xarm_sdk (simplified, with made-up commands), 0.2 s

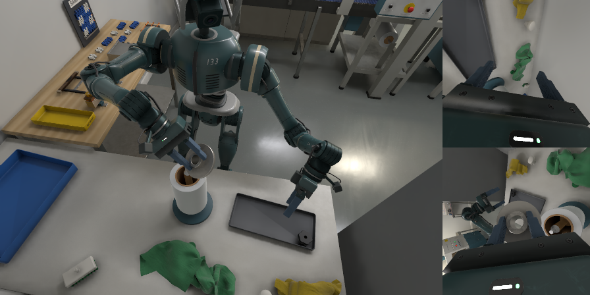R 527 135 408, 8 72 -69, 44 -65 -62, 42. L 502 437 235, 59 -29 -75, 74 -18 65, 92. Base. Camera 855 284 938, -59 -14 -80, -27 96 3
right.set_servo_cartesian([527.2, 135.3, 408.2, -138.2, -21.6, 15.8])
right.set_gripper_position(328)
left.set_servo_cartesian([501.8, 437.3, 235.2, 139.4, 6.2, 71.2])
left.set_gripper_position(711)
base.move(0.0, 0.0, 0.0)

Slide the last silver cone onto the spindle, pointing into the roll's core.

right.set_servo_cartesian([521.1, 127.3, 408.1, -145.3, -26.4, 21.2])
right.set_gripper_position(251)
left.set_servo_cartesian([501.8, 464.0, 204.3, 147.8, 4.4, 70.2])
